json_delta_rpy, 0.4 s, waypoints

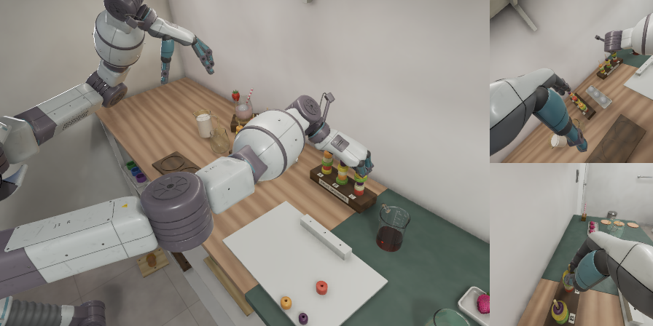R 1083 -82 137, 47 11 -87, 24 -97 1, 0, tips 24 43 153, 24 71 154, 9 56 80. L 687 274 399, 0 0 -100, -100 0 0, 119, tips 21 14 152, 30 -130 154, 6 -130 154. Base. Camera 584 -700 756, 19 78 -60, 94 -32 -11

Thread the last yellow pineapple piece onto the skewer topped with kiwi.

{"right": {"position": {"x": 0.5, "y": 0.1, "z": -1.5}, "rotation": {"roll": -0.1, "pitch": 0.7, "yaw": 0.0}, "grip": 0.06, "thumb": {"thumb_x": -2.0, "thumb_y": -7.3, "thumb_z": 0.0}, "index": {"index_x": -1.4, "index_y": 9.6, "index_z": 0.2}, "middle": {"middle_x": 0.0, "middle_y": -0.3, "middle_z": 7.3}}, "left": {"position": {"x": 2.4, "y": -0.1, "z": -1.2}, "rotation": {"roll": 0.0, "pitch": 0.1, "yaw": 0.0}}, "base": {"forward": 0.1, "left": 0.0, "turn_left": 0.0}}
